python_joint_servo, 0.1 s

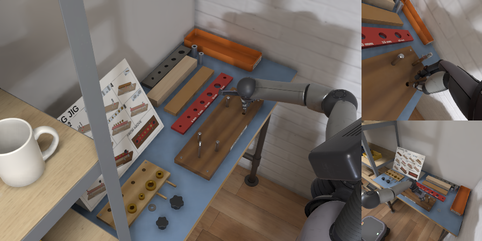R joints 103 88 59 81 54 71 -85, 395 -599 69, 0 0 -100, 2 -100 0, 5, tips 13 30 105, 20 46 105, 4 48 105, -8 35 48. Torso joints 809. Base. Camera 207 437 1113, 27 -62 -74, -92 -40 0
arm.servo_j([1.793, 1.532, 1.028, 1.421, 0.941, 1.238, -1.485])
arm.gripper.move(0.005)
arm.move_thumb(0.013, 0.030, 0.105)
arm.move_index(0.020, 0.046, 0.105)
arm.move_middle(0.004, 0.048, 0.105)
arm.move_ring(-0.008, 0.035, 0.048)
torso.move(0.809)
base.move(0.000, 0.000, 0.000)

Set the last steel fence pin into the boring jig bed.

arm.servo_j([1.790, 1.524, 1.026, 1.420, 0.943, 1.237, -1.476])
arm.gripper.move(0.000)
arm.move_thumb(0.012, 0.037, 0.103)
arm.move_index(0.019, 0.045, 0.104)
arm.move_middle(0.005, 0.043, 0.103)
arm.move_ring(-0.008, 0.035, 0.049)
